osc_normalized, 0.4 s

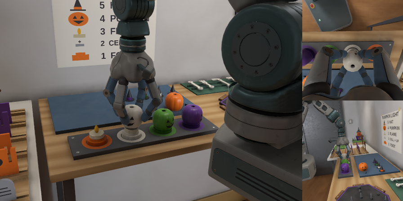R 413 153 76, 0 0 -100, 90 43 0, 50, tips 0 -34 156, 34 0 156, 0 35 156, -35 0 156. Camera -85 557 377, 67 -63 -38, -67 -74 4

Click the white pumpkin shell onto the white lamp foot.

[0.000, -0.001, -0.151, 0.000, 0.000, 0.000, 0.56, 0.000, 0.000, 0.000, 0.000, 0.000, 0.000, 0.000, 0.000, 0.000, 0.000, 0.000, 0.000]
